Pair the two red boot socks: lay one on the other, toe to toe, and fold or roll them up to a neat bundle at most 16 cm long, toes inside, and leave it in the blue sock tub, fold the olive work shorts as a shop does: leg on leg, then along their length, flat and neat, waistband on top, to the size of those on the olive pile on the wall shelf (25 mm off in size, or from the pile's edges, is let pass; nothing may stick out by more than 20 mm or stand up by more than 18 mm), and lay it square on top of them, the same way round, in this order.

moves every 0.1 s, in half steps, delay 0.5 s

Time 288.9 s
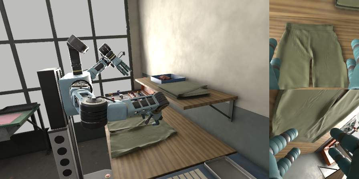C515 R516597443484572568421449535049t518467631i519533631m481533631r481467631e461549365 L484536511563577506524488403112t518566632i519434631m481434631r481565631e438514580

hold
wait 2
R496502505494492494500t500488500i500512500m500512500r500488500 L498518511491488504500
R495508510489486490500t500476500i500524500m500524500r500476500 L499536517484478508500
R493512514484480486500t500469500i500532500m500532500r500468500 L499552524476470511500
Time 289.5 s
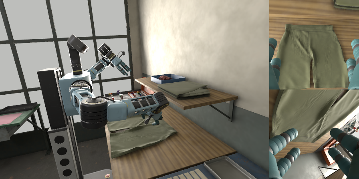C515 R516597443484572568421449535049t518467631i519533631m481533631r481467631e461549365 L484535511564577506522489403112t518566632i519434631m481434631r481565631e438514580

R492514517481478486500 L499556524473468513500
R491514515481476486500 L497556525471468514500
R489516517481476486500 L496556524471466514500
R491516515481476486500t500499500 L497556525474466515500
R491516515481476486500 L499556524474466515500
R491516515481476486500 L499556524473468513500
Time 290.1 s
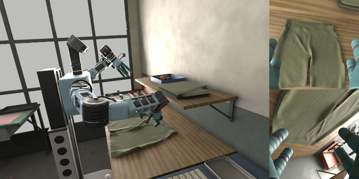C515 R516599444483575564417454532088t518446632i519551632m481551632r481449632e463549366 L484540513561579506532483407112t518566632i519434631m481434631r481565631e438517582

R491516515481476486500 L499556524473468513500
R489516517481478486500 L497556525473468513500
R491514515481478486500 L497558525474466515500
R491514515481478486500 L497558525471466514500
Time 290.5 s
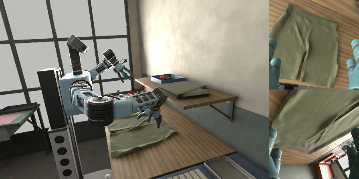C515 R515602447481583553410463525112t518434631i519566631m481566631r481434631e466549369 L484550517553585504550472418112t518566632i519434631m481434631r481565631e437523586

R490514514481476486500 L499556524471466514500
R490516514483476485500 L499556524473468513500
R491516515483476485500 L497556525473468513500
R491516515483478485500 L497558525474468515500
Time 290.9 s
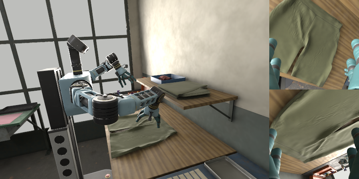C515 R514605449481589541405473516112t518434631i519566631m481566631r481434631e470549372 L484559520546589499567465434112t518566632i519434631m481434631r481565631e435529591

R489516517481478486500 L497558525474466515500
R488516515481478486500 L499558524474466515500e467526519
R490516514481476486500 L499560524477468512500e465528520
R490516514481476486500 L498568523485470514500e480526510
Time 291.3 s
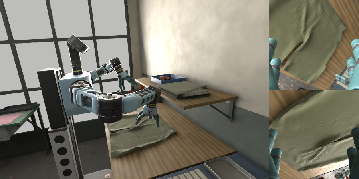C515 R513607451484594529402482505112t518434631i519566631m481566631r481434631e474549375 L484569524540591493580462454112t518566632i519434631m481434631r481566631e431536595

R490516514481476486500 L496576524495474518500
R491516515481476486500 L496582524503474519500
R491518515484478486500 L498584523506476520500
R489524519488484489500 L498584523509476521500
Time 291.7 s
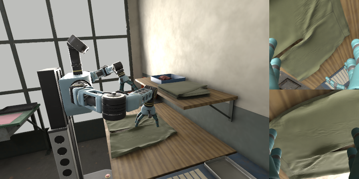C515 R511610453489598518401490494112t518434631i519566631m481566631r481434631e477549378 L484579528534593486590463476112t518566632i519434631m481434631r481566631e425542599

R483534525491490494500 L498584523509476521500
R480542532 L496586524509476521500
R480548535499498498500 L496586524506476520500
R481550536 L498586523506476520500
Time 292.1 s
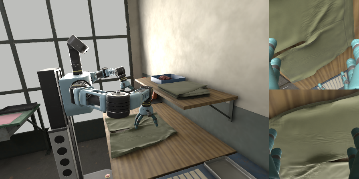C515 R510613455495600506402496481112t518434631i519566631m481566631r481434631e481550383 L484591532528595486596471494112t518566632i519434631m481434631r481565631e423546601

R481550536 L498584523506476520500
R481550536 L498584523508476519500e521526484
R482550535 L498586523508478519500e521524484
R482552528 L498586518506482513500
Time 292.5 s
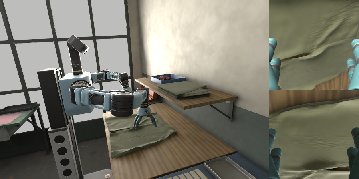C515 R508618459500600500404500474112t518434631i519566631m481566631r481434631e484551387 L483605536517598493598483506112t518566632i519434631m481434631r481565631e426551599

R487556520 L498588511503490508500
R492558510 L498588504
R496558505 L497584499
R497542499 L497560499
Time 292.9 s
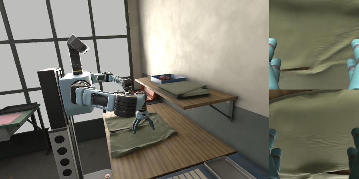C515 R505627465500600500404500473112t518434631i519566631m481566631r481434631e487555392 L483619540506600498598494519112t518566632i519434631m481434631r481565631e428556597

hold
R499506498
hold
hold
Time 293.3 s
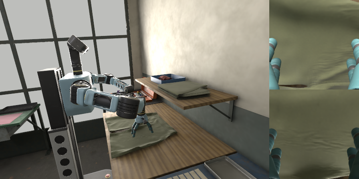C515 R503636469500600500404500473112t518434631i519566631m481566631r481434631e488559397 L483634543500600500596500527112t518566632i519434631m481434631r481566631e431561595

hold
hold
L501498497
R500498500
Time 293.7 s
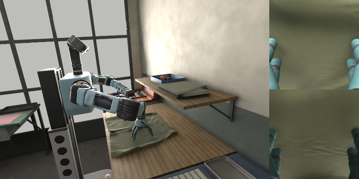C515 R503642469500600500404500473112t518434631i519566631m481566631r481434631e488562398 L483642543500600500596500527112t518566632i519434631m481434631r481566631e431564594

hold
hold
R498500501
hold
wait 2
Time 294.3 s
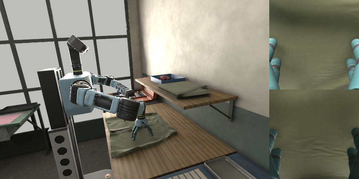C515 R503642469500600500404500473112t518434631i519566631m481566631r481434631e488562398 L483642542500600500596500527112t518566632i519434631m481434631r481566631e431564594

R499504498 L500504500
R499508498 L499508498
R497512499 L499512498
R498514501 L497512499
L497510499
R499506498 L497506499
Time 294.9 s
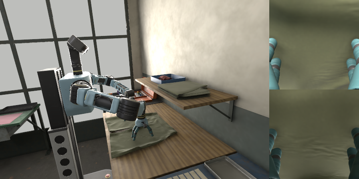C515 R504642469500600500404500473112t518434631i519566631m481566631r481434631e488562398 L483642542500600500596500527112t518566632i519434631m481434631r481566631e431564594

R499504498 L497504499
hold
L497504499t500500499
R497500499
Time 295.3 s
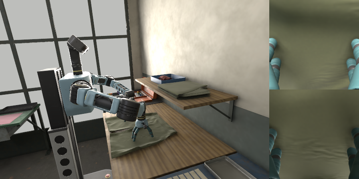C515 R504644469500600500404500473112t518434631i519566631m481566631r481434631e488562398 L483643542500600500596500527112t518566632i519434631m481434631r481566631e431565593

Li500499500
hold
hold
R499500498r500500499 L497502502
R500500493 L496502505t501499501
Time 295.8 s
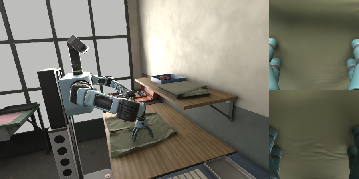C515 R504644469500600500404500473112t518434631i519566631m481566631r481434631e488563399 L483644542500600500596500527112t518566631i519434631m481434631r481566631e432565593

R501500490t501500500 L495502508
R501500487 L495500510
R501500487 L494502513
R502500489i500500499r500500501 L494502513
R502500489 L494502513r500501501
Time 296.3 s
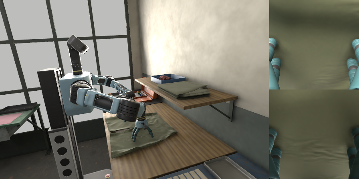C515 R504644469500600500404500473112t518434631i519566631m481566631r481434631e488563399 L483644542500600500596500527112t518566631i519434631m481434631r481566631e432565593

R502502489 L494502513
R503500486 L495502515
R503500486t499500500 L495502515r500499500
R503500486i500500501r500501500 L494502513
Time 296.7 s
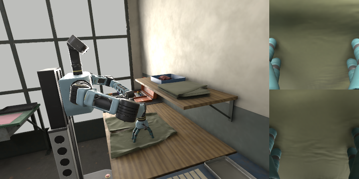C515 R504644467500600500404500473112t519434631i519566631m481566631r481434630e488563397 L483644544500600500596500527112t519566631i519434631m481434631r481566631e431565594

R501502487 L494502513t499500500
R501502487 L494502513m500501500r500499500
R501500487 L494502513i500501500
R501500490 L496502512r500499500
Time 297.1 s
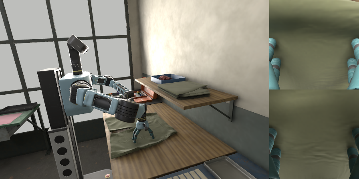C515 R505644465500600500404500473112t519434631i519566630m481566631r481433631e487562396 L482644546500600500596500526112t519566631i519433631m481434631r481567631e429565595

Lm500501500
Rt501500500i500499500 Lt501499500r500499500
Li500501500
hold
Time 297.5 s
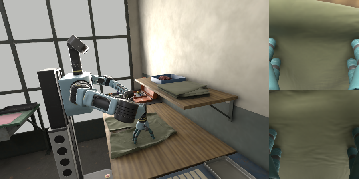C515 R505644463500600500404500473112t518434631i519567631m481566631r481434631e486562394 L481644548500600500596500527112t518566631i519433631m481434631r481567631e428564596

R499502498
hold
Lt501500500i500502501
hold
Ri500499501
L497500502
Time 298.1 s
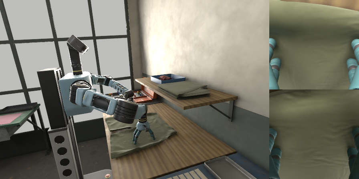C515 R505644462500600500404500473112t519434631i519566631m481566631r481434631e486562393 L481644549500600500596500526112t518566631i519433630m481434631r481566631e427564597

R500500496 L496500505
R502500492 L495502510i500502501m500500501
R503502486 L494502513
R504502483i500498500 L495502515
R504500483497500499500t500501501 L494500516r500500501
R504500483m500499501 L494502516
R503500486 L494502516
R503502486500500500500 L494502516m500501500
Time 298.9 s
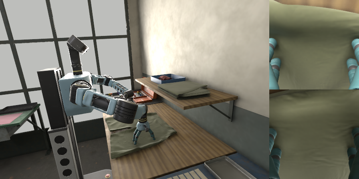C515 R506644462500600500404500473112t519434631i519566631m481566631r481434631e486562393 L481644550500600500596500527112t519566631i519434631m481434631r481566631e426564597

R502502484 L495502518501498502500t500499501i500500501r500499500
R504502483i500501500m500499500r500501501 L495502518m500502500
R504500483 L495500518
R504500483t500500499 L494500516500500500500
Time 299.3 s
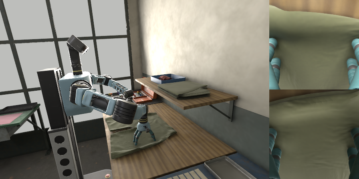C515 R506644459500600499404500473112t519434632i519565631m481566631r481434631e485561392 L480644552500600500596500527112t519566631i519435631m481433631r481566631e425564598

R502500484 L494502516t500499500i500501500
R502502484r500501500 L494502516m500499500
R502500484 L494500516
R503500486 L494500516i500501499
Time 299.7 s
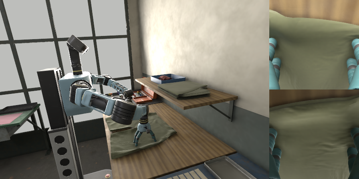C515 R507644457500600500404500473112t519434632i519565631m481566631r481434631e484561390 L480644554500600500596500527112t519566631i519434632m481434631r481566631e423563599

R503500486 L495500518r500500499
R503500486 L495502515
R502500489 L496500512
hold
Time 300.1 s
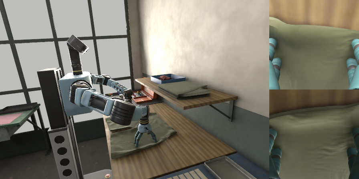C515 R508644454500600500404500473112t519434631i519566631m481566631r481434631e483561388 L479644557500600500596500527112t518566631i519434632m481435631r481566631e421563600

hold
Rt500500501 Li500500501
Lr500500501
Rm500500499r500499500
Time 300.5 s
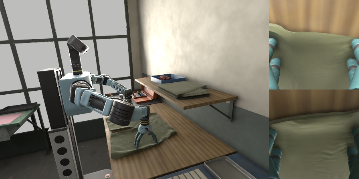C515 R508644452500600500404500473112t518434631i519566631m481566631r481434631e482560387 L478644559500600500596500527112t518566631i519434630m481434631r481566631e420562600

Lt500501500
Rt501500500
R500502496m500501500 L498502501
R499502491 L496502505
R500500486 L494502509
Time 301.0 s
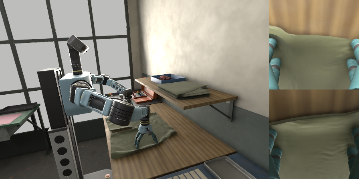C515 R508644452500600500404500473112t518434631i519566631m481566631r481435631e482560386 L478644560500600500596500527112t519566631i519434631m481434631r481566630e419562601

R501500483t501500499 L493500512
R501500483r500501499 L493500514
R501502483 L493502514
R500500486 L493502514
R500500486 L492502513r500499500
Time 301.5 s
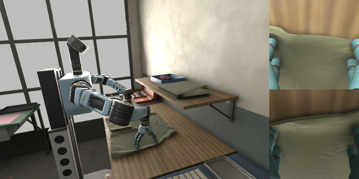C515 R508644451500600500404500473112t518434632i519566631m481566631r481434631e482560386 L478644560500600500596500527112t519567631i519434631m481434631r481566631e419562601

R499500484m500499501 L492500513
R501500483r500500501 L492500513
R501500483t500500501 L493500514
R502500484m500499500 L494502513
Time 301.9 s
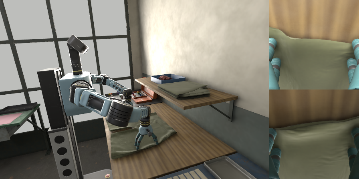C515 R509644449500600500404500473112t519434631i519566631m481567631r481434631e480560384 L477644562500600500596500527112t519567631i519434631m481434631r481567631e418562601

R501500487i500501500 L495502510
hold
Rt499500500 L495500503502502499500r500498501
L497500502
